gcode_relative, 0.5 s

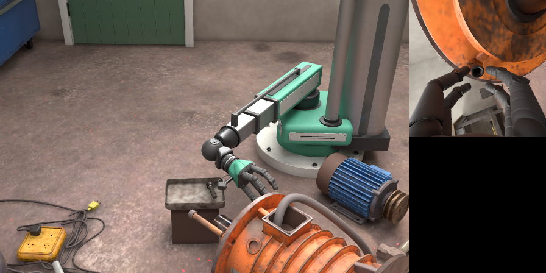R 235 745 296, -72 67 -19, -3 -29 -96, 28, tips 18 -22 147, 18 22 146, -18 22 147, -18 -21 146. Camera 349 1907 1184, 6 -86 -51, -100 -6 -1

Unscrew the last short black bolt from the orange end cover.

G91 G1 X7.2 Y9.3 Z12.3 A-44.7 B31.5 C-22.5 S20.9
M100 (thumb) 0.0 5.5 0.0
M100 (index) 0.0 -3.7 1.0
M100 (middle) 0.0 -4.8 -0.1
M100 (ring) 0.0 3.0 1.0
